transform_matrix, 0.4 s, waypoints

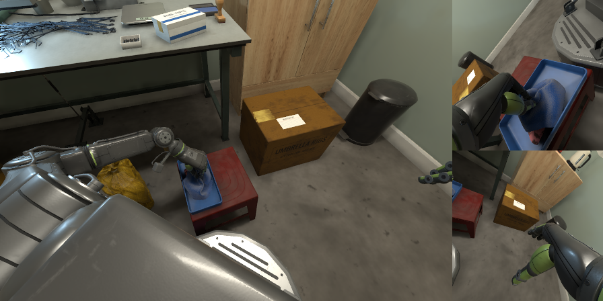R 343 -251 687, 0 0 -100, 91 41 0, 96, tips 15 -12 123, 21 106 124, 4 106 125, -13 107 122, -28 104 102. L 345 296 344, -1 -1 -100, -33 94 -1, 0, tips 20 -39 125, 16 -53 126, 6 -45 63, -10 -43 56, -22 -42 51. Camera 85 34 982, 53 28 -80, 46 -89 0
right matrix: -0.412 0.911 -0.002 0.343 0.911 0.412 0.004 -0.251 0.005 0.000 -1.000 0.687; gripper: 0.096; thumb: 0.015 -0.012 0.123; index: 0.021 0.106 0.124; middle: 0.004 0.106 0.125; ring: -0.013 0.107 0.122; little: -0.028 0.104 0.102
left matrix: -0.944 -0.329 -0.015 0.345 -0.329 0.944 -0.011 0.296 0.017 -0.005 -1.000 0.344; gripper: 0.000; thumb: 0.020 -0.039 0.125; index: 0.016 -0.053 0.126; middle: 0.006 -0.045 0.063; ring: -0.010 -0.043 0.056; little: -0.022 -0.042 0.051

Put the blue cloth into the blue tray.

right matrix: -0.412 0.911 -0.003 0.343 0.911 0.412 0.004 -0.251 0.005 -0.001 -1.000 0.687
left matrix: -0.944 -0.329 -0.011 0.346 -0.329 0.944 -0.008 0.296 0.013 -0.004 -1.000 0.332; thumb: 0.016 -0.033 0.123; index: 0.016 -0.061 0.124; middle: 0.006 -0.044 0.069; ring: -0.010 -0.041 0.061; little: -0.022 -0.040 0.056
